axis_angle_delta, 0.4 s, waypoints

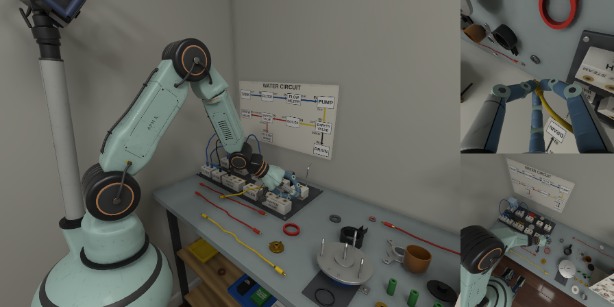R 517 -190 117, 56 -54 -63, 56 80 -19, 7, tips 0 -10 145, 11 6 145, -10 6 145. Base. Camera -154 -593 590, 62 69 -38, 73 -68 -5

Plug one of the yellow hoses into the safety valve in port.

position: -0.3 -0.3 3.4; rotation: 0.21 0.51 -0.83 20.2; gripper: 1.0; thumb: 0.0 1.9 -1.2; index: -2.4 -1.4 -1.8; middle: 2.5 -1.2 -1.8
base: 0.0 0.0 0.0
